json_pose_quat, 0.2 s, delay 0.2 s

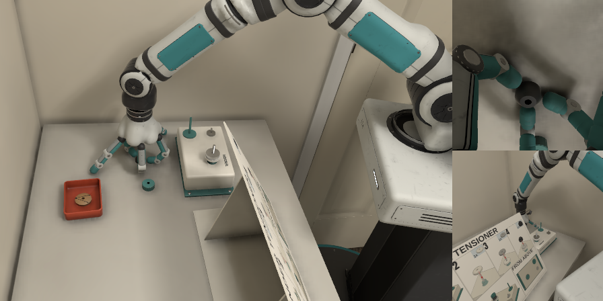R 684 -22 779, 0 0 -100, -81 59 0, 32, tips 0 -23 132, 113 -36 129, 15 20 132, -15 20 132, -113 -36 129. Base. Camera 485 765 1550, -1 -75 -66, -99 -9 12
{"arm": {"position": [0.684, -0.022, 0.779], "rotation": [0.002, 0.451, -0.892, 0.000], "gripper": 0.032, "thumb": [0.000, -0.023, 0.132], "index": [0.113, -0.036, 0.129], "middle": [0.015, 0.020, 0.132], "ring": [-0.015, 0.020, 0.132], "little": [-0.113, -0.036, 0.129]}, "base": [0.000, 0.000, 0.000]}

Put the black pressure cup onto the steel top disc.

{"arm": {"position": [0.683, -0.022, 0.778], "gripper": 0.021, "thumb": [0.000, -0.018, 0.133], "middle": [0.010, 0.014, 0.133], "ring": [-0.011, 0.015, 0.133]}}
